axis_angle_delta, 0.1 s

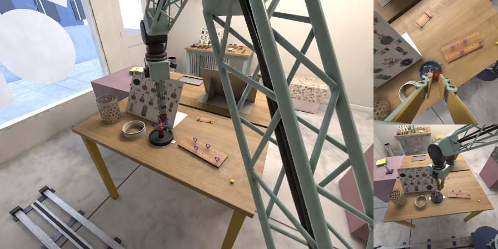R 789 348 222, 0 -1 -100, -94 -33 0, 20. Base. Camera 67 212 651, 80 1 -59, 2 -100 0

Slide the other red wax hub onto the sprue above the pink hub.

position: 0.0 0.3 -1.0; rotation: 0.96 0.23 0.16 0.9; gripper: 0.0
base: 0.0 0.0 0.0
